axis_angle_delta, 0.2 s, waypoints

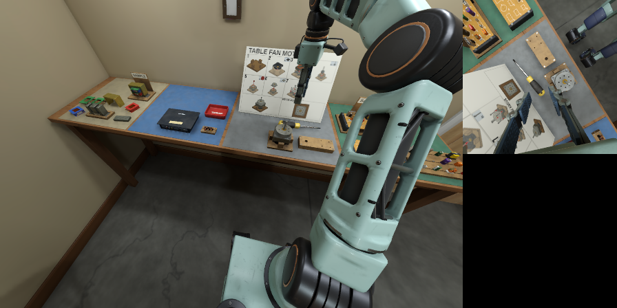R 607 14 188, -2 -9 -100, -95 31 -1, 46. Base. Camera -6 152 522, 61 14 -78, 22 -98 0

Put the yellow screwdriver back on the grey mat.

done
